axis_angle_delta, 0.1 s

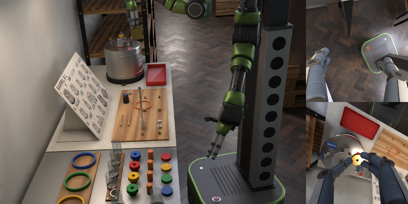R 452 -439 319, -2 6 -100, -29 95 7, 17, tips 0 -19 145, 12 16 147, -12 16 146. L 240 339 12, 21 -27 -94, -52 -84 12, 126, tips 0 75 145, 12 -74 147, -12 -74 147. Base. Camera 670 1498 868, -14 -87 -47, -98 19 -6

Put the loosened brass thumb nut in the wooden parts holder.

right position: -2.1 6.5 -0.2; rotation: 0.00 0.02 1.00 2.5; gripper: 0.2; thumb: 0.0 1.3 -0.5; index: 0.0 -1.1 -0.5; middle: 0.0 -1.0 -0.4
left position: 0.0 0.0 0.0; rotation: -0.84 0.54 0.01 0.1
